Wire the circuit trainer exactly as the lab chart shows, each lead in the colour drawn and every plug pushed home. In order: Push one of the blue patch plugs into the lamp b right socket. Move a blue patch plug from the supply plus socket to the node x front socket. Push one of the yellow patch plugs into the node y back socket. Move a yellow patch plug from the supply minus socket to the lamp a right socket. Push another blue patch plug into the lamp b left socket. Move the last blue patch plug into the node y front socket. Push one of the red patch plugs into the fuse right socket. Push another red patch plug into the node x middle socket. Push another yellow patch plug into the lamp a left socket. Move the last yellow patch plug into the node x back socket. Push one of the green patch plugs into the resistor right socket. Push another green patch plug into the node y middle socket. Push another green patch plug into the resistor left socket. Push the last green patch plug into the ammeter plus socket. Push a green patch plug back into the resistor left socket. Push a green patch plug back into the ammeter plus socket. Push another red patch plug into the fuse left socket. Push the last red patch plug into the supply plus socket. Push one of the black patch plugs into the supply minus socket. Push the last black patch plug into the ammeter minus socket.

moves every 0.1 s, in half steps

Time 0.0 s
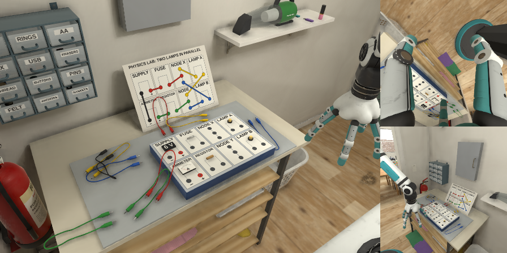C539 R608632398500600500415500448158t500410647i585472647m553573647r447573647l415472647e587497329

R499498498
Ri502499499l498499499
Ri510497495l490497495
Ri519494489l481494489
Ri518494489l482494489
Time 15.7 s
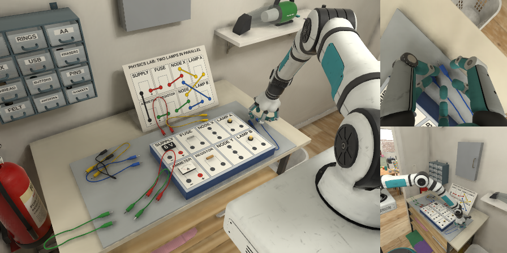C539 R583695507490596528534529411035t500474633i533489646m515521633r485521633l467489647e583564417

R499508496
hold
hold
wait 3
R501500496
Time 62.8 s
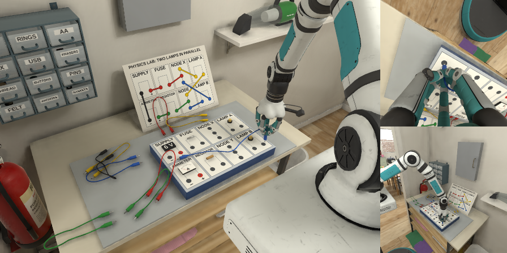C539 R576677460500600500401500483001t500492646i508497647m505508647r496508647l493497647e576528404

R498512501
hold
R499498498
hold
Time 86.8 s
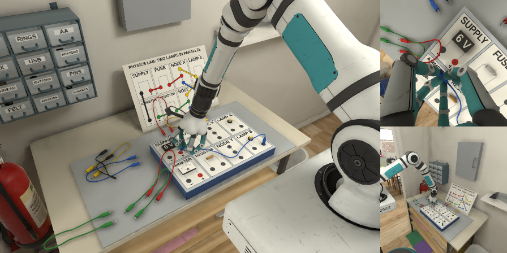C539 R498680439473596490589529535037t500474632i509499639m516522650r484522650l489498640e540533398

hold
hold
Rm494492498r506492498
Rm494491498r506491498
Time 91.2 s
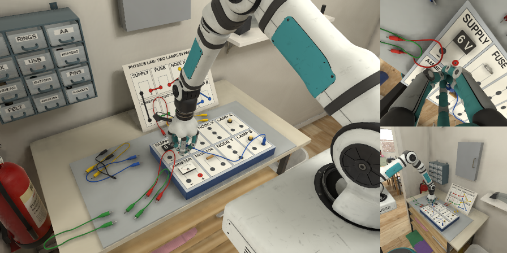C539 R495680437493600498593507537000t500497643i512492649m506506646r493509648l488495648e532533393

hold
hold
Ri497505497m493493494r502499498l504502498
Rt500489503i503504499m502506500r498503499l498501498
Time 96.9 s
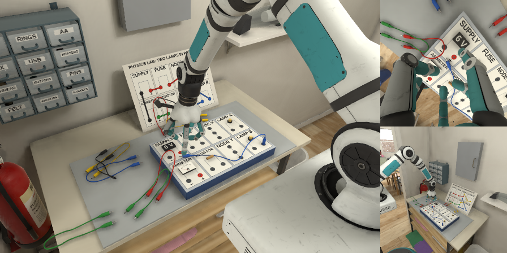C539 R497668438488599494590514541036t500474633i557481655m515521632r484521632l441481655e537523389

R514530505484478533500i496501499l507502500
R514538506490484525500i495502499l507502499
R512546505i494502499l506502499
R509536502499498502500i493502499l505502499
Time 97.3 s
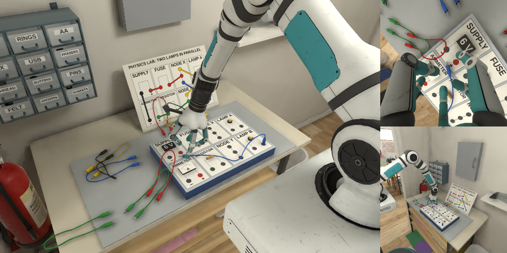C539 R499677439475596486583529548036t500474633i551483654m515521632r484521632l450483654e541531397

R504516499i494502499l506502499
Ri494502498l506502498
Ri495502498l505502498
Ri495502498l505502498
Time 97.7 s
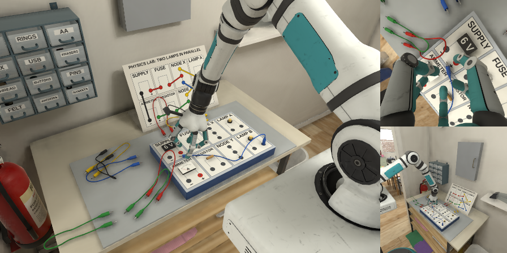C539 R499678439475596485583529548036t500474633i544486652m515521632r484521632l456486652e540532398

Ri494502498l505502498
Ri494502497l506502498
Ri495502497l505502497
Ri495501497l505501497
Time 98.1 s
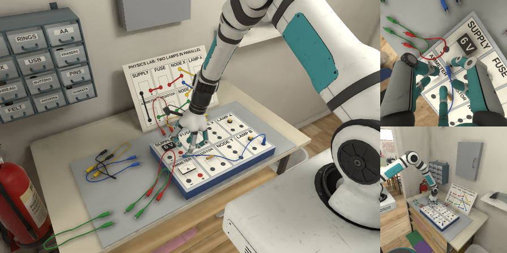C539 R499678439475596485583529548036t500474633i537488649m515521632r484521632l462488650e540532398

Ri496501497l505501497
Ri497501498
Rl502501499
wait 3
R511510503500522500500
R520522505500544500500
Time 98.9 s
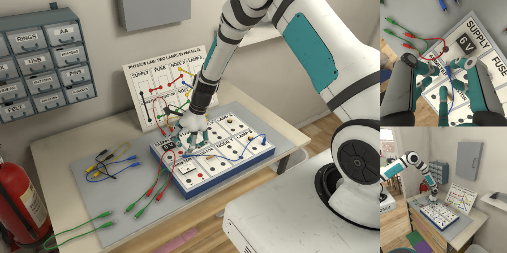C539 R499678439474596487586529543036t500474633i533489647m515521632r484521632l467489647e541532398

R519528503500550500500
R513528503500546500500
R506518500501528502500
R504504499501510502500
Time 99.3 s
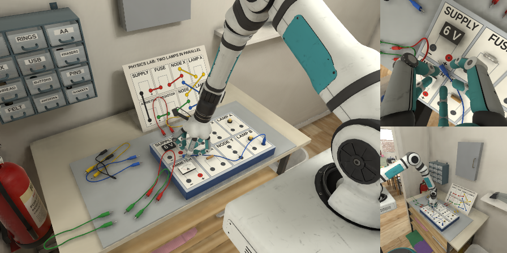C539 R502684440471596495594529514036t500474633i533489647m515521632r484521632l467489647e541534400

R502498499502502499500
hold
R501498498
hold
R502500499
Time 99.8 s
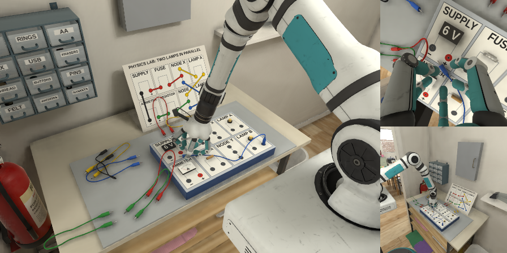C539 R502684440471596496595529514036t500474633i533489647m515521632r484521632l467489647e541534399

R500502500
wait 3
Ri498500500l502500500
hold
Ri496501499l504501499
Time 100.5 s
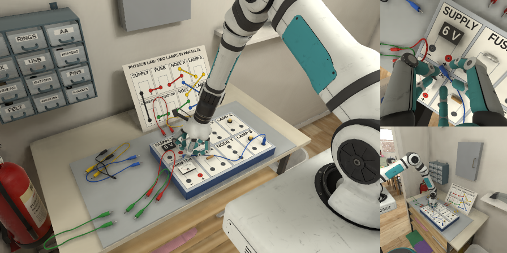C539 R501685440471596496595529514036t500474633i532489647m515521632r484521632l468489647e541535400

Ri496501499
Ri496502499l504502499
Ri496502499l504502499
Ri496502499
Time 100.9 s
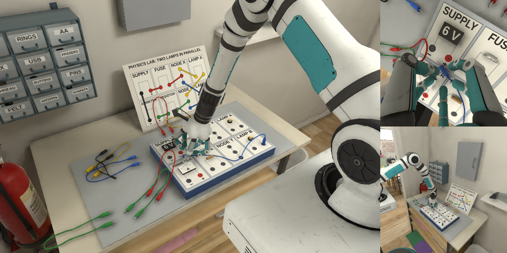C539 R501685440471596496595529514036t500474633i528491646m515521632r484521632l472491646e541535400

Ri496501499l504501499
Ri496501498l504501499
Ri496501498l504501498
Ri496501498l504501498
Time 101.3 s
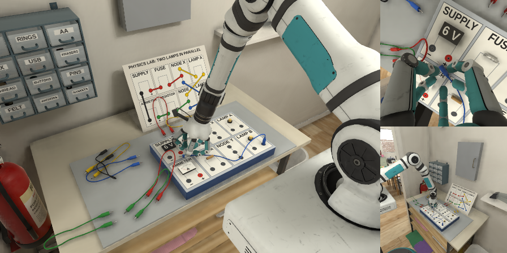C539 R501685440471596496595529514036t500474633i523493643m515521632r484521632l477492644e541535400

Ri496501498l504501498
R502500499
R502508499i497501499l503501499
R501518498l503501499
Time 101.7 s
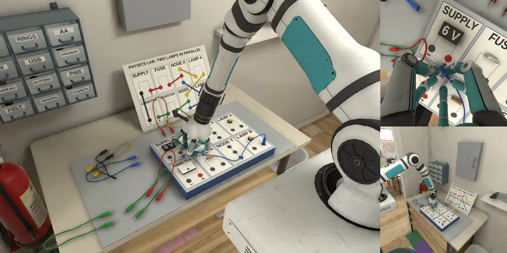C539 R501685440471596496595529514036t500474633i520493642m515521632r484521632l480493643e541535400

R501522498i498501499l503501499
R502520499i498501499l503501498
R502512499i498501499l503501498
R504508499l503501498
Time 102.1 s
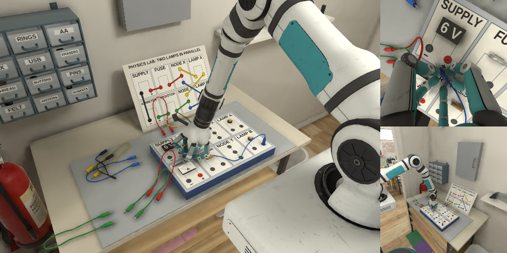C539 R501690440471596496595529514036t500474633i518494641m515521632r484521632l483494641e540539401

Ri498501499
R502500499l502501499
R502500499i498500499l502501499
Ri498500500
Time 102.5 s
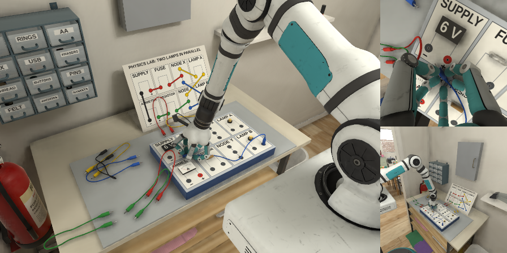C539 R501691440471596496595529514036t500474633i516495640m515521632r484521632l486495640e540539402

R502500499l502501499
Ri498501500
R501500498i498501499l502500500
Ri498501499l502500500
R502500499i498501499l502500499
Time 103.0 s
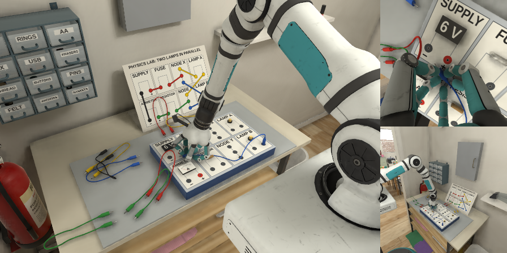C539 R501691440471596496595529514036t500474633i513496640m515521632r484521632l488496640e540540402

Ri498501499l502501499
Ri498501499l502501499
Ri498501499
Ri497500499
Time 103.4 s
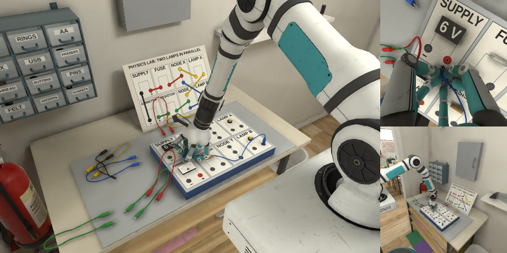C539 R501691440471596496595529514036t500474633i512496639m515521632r484521632l489496639e540540402

hold
hold
R501502498l502501499
R501504498
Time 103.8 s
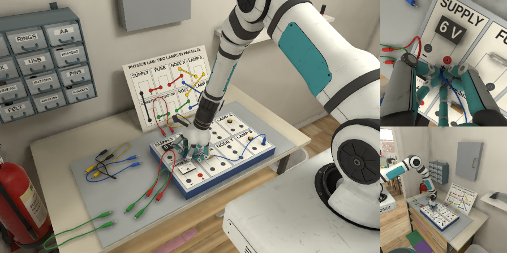C539 R501691440471596496595529514036t500474633i511496639m515521632r484521632l489496639e540540402

R502504499
R504504499i499500499
hold
hold
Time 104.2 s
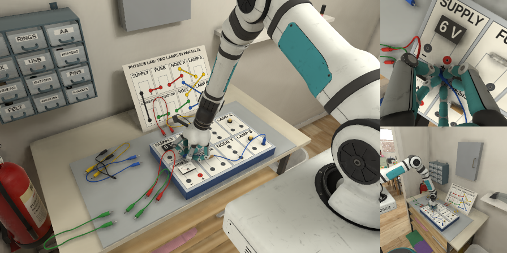C539 R501692440471596496595529514036t500474633i512496639m515521632r484521632l489496639e540540402

hold
Ri490504497l510504496
Ri490504495l511504494
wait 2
Rl511502494
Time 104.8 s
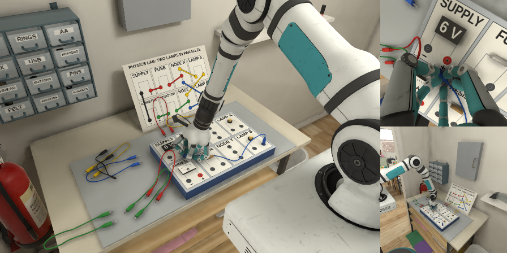C539 R501691440471596496595529514036t500474633i511497639m515521632r484521632l489497640e540540402

hold
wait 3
R503496497
R503486497
R504470499
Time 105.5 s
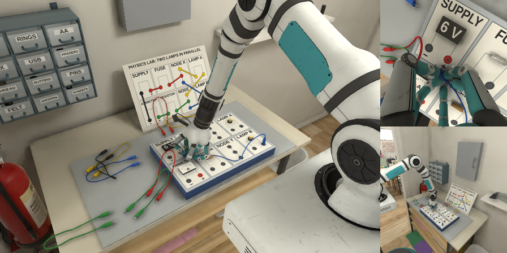C539 R501690440471596496595529514036t500474633i511499640m515521632r484521632l490498640e540539402

R502456499
R502452499
R501456498
R502472499
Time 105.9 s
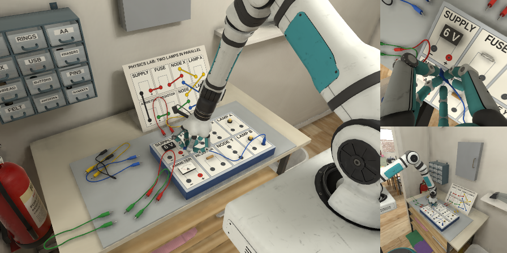C539 R501680440471596496595529514036t500474633i511499640m515521632r484521632l490498640e542532398

hold
hold
hold
hold
Rm496494502r505494502
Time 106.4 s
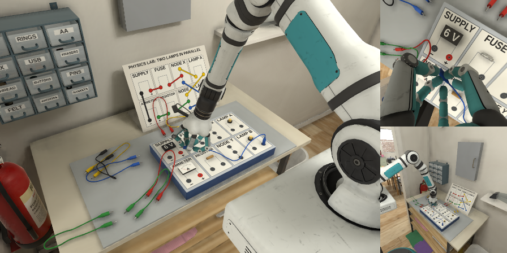C539 R501680440471596496595529514036t500474633i511499640m515521632r485521632l490498640e542531398

Rm501501504r500501504
Rm501502504r499502504
Rm504505505r496506505
Rm503504505r496505505
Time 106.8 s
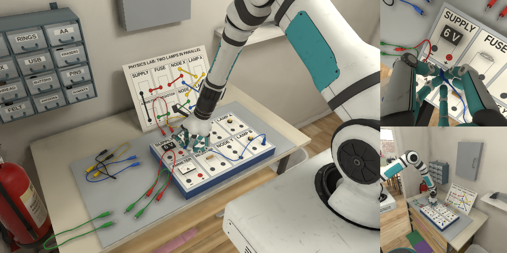C539 R501680440471596496595529514038t500474633i511499640m516523638r484522638l490498640e542531398

Rm503504504r497504504
Rm503504504r497504504
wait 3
Rm503504504r497504504
hold
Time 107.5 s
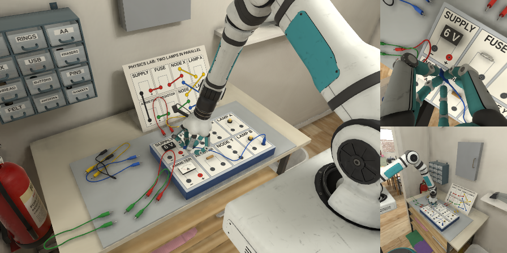C539 R501680440471596496595529514049t500474633i511499640m521529645r479529645l490498640e542531398

hold
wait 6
Rm495494502r505494502
hold
Rm495494502r505494502
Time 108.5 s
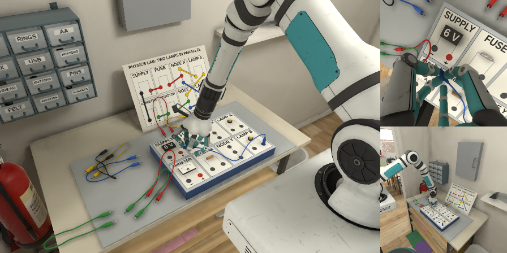C539 R501680440471596496595529514047t500474633i511499640m520528648r480528648l490498640e542531398

Rm496493501r505493501
Rm496493501r504493501
Rm496493501r504493501
Rm495493500r505493500
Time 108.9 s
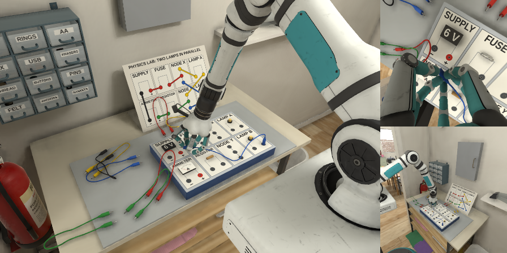C539 R501680440471596496595529514036t500474633i511499640m515521650r485521650l490498640e542531398

hold
hold
Rm494492498r506492498
Rm494492498r506491498
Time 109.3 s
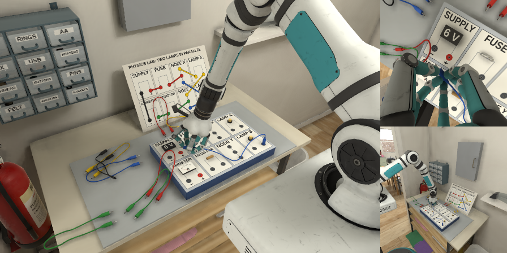C539 R501680440471596496595529514026t500474633i511499640m511515649r489515649l490498640e542531398

Rm493491497r506491497
Rm494492497r505493497
Rm492490494r508490494
Ri490503493r508491495l510503493
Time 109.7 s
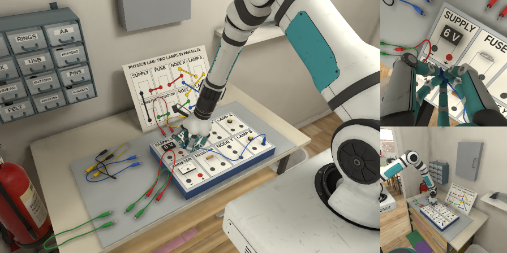C539 R501680440471596496595529514018t500474633i512497640m508510649r492509649l490497640e542531398

hold
hold
hold
hold
Rt500500507i506498499m500499500r500499500l494498500
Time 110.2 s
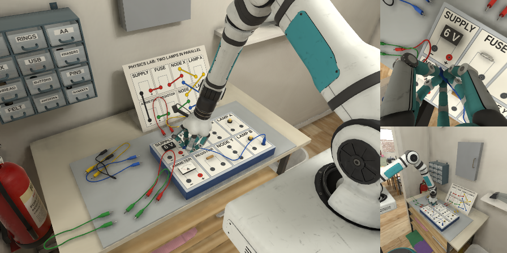C539 R501680440471596496595529514017t500474633i512497640m508509649r492509649l491496640e542531398

Rt500509505i507497500m500499500r500499500l492498500
Rt500510505i508497499m499500500r501500500
Rt500510504i509497502m499500500l490498502
Rt500510503i504499502r500499499l494498503
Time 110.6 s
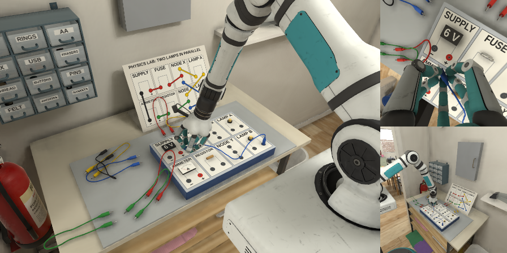C539 R501680440471596496595529514012t500483641i521493640m508510650r492509649l481494640e542531398

Rt500510502i501500502l497499502
Rt500506503l500500501
Rt500498505
Rt500488507m500499499l501500500
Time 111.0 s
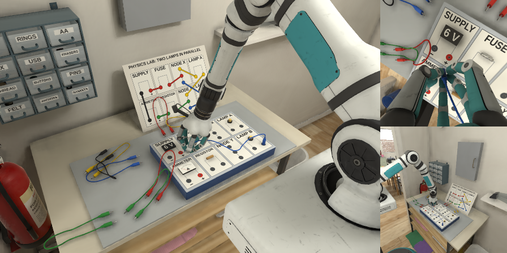C539 R501680440471596496595529514011t500486647i521494641m508510650r491509649l480493642e542531398

Rt500482506r501499499
Rt500486502r501500500
Rt500499497i499500501r501500500l501500501
Rt500506496i498501502l502501502
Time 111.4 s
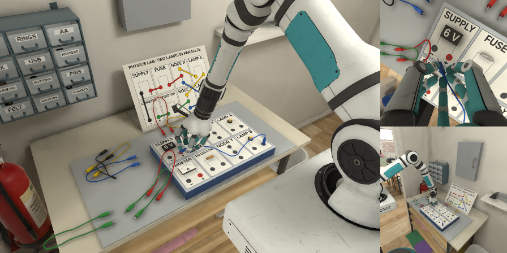C539 R501680440471596496595529514018t500474649i520494642m508510649r492509649l480493643e542531398

Rt500507497i495501501l504502502
Rt500514499i492502500m495495496r504496496l508503500
Rt500513499i492502500l508503500
Rt500514498i492503500l508503500
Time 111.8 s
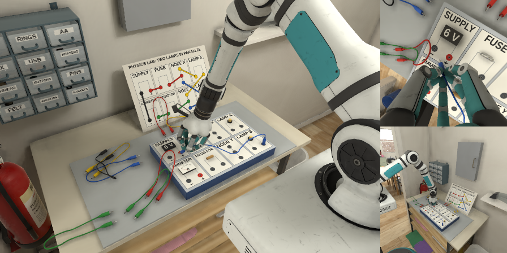C539 R501680440471596496595529514006t500487648i513495643m507508647r493507647l487495644e542531398

Rt500516495i492503500m492494495r506496496l508503499
Rt500518493i492503499m490492493r505497497l508503499
Rt500520490i492502499m489490492r503497498l507502499
Rt500520488i494501500m489489491l506501500
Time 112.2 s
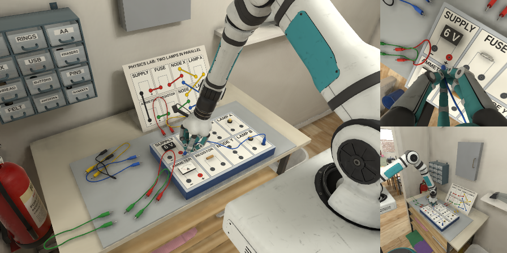C539 R501680440471596496595529514004t500494648i510499645m505510648r493510648l489498647e542531398

Rt500514490i496500500m489487490
Rt500505496m491486490
Rt500501497m493484490
Rt500501498m495483489r506493495l505500497
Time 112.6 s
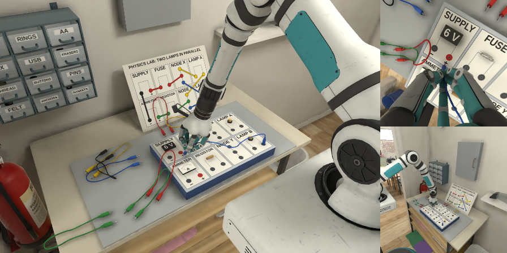C539 R501680440471596496595529514003t500492647i510498647m504509647r493508648l491497647e542531398

Rt500502498m496482489r509491493l508501495
Rt500504498m495483489r511489492l510503493
Rt500508496r511490492l512505492
Rt500512493m493485490r511490491l513507491
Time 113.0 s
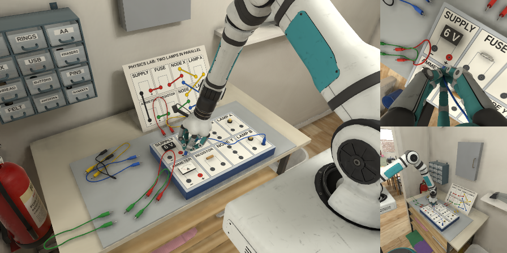C539 R501680440471596496595529514001t500489648i511495648m507504646r497505646l493496646e542531398

Rt500516490i494504497m490488490l513509490
Rt500506497i493504497m494502499r498500500l501502500
R502480499t500509495i488508494m490503498r495499500l501501500
R504454501499504498500t500512493i487509492m486502497r492497500
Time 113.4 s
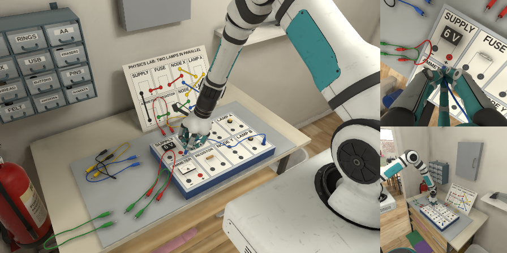C539 R501678440471596496595529514003t500492647i509498647m505508647r495508647l491499647e542530397

R516436512498508492500t500514492i486509490m484499495r495494498l505499499
R535432528497514488500t500514491i486506490m486494492r500490495l509498496
R554442545498518484500i487501491m491487491r507487492l514499493
R566458559499522482500
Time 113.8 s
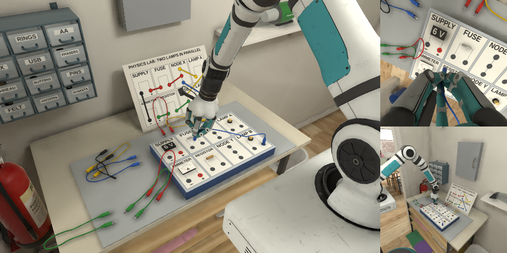C539 R510665447480598497598520502005t500497644i503505642m494512645r486505647l491495648e547522393

R574472565499524480500t500495503i503493503m510492500l506504495
R576482566499524480500t500494503l508506494
R576494564500524479500t500497501m509493500l509509493
R573506561501522481500t500501500i501495502m508492499l507508495
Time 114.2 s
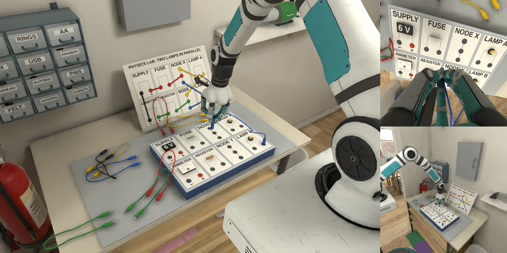C539 R526662462494600499599506485003t500492646i507499646m503509647r489504646l491494647e552523397

R557524549502516485500t500502499i499498500m503495498l504506497
R538544531502510491500i498499499m501496498l504505497
R519550516501506496500m499497498l505505497
R507546504
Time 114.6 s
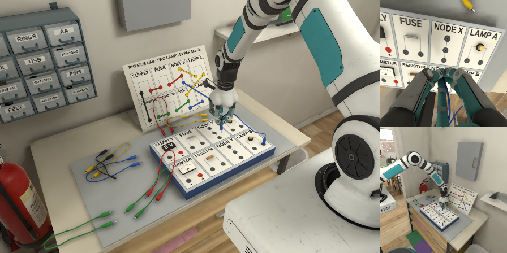C539 R533671468500600499597500477002t500491647i509498647m505508647r492504646l488493649e554531403

R502530499
hold
Rm498497499
hold
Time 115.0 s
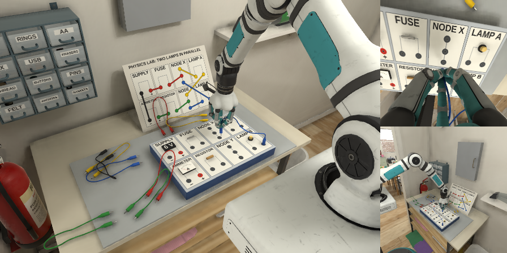C539 R533674468500600500597500477002t500491647i509498647m505507647r492504646l488493649e553534404

hold
hold
hold
R501498498m499497498
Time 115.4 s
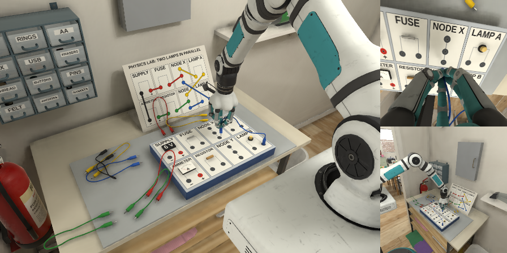C539 R533674468500600500597500478002t500491647i510497647m504509647r493504645l488493649e553534404

hold
hold
Ri508497501m499495498
Rm499493496
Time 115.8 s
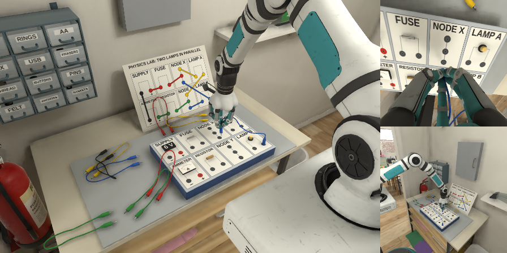C539 R533674468500600500597500478001t500491647i511497647m504508647r493503645l488493649e553534404

Rm498490495
Ri508497500m497489494
Ri508497500m496487492
Rm496486491
